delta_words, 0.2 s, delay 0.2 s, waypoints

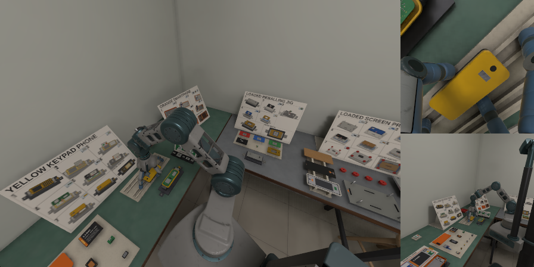R -285 711 424, 0 100 0, -91 0 41, 48, tips 0 -35 157, 97 0 156, 0 32 157, -97 0 156. Base. Camera 1555, 0 68 73, 100 0 0

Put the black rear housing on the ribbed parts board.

R right 4 up 30 near 2 ccw 1 open 1t500501500i508500496m500502500r492500496
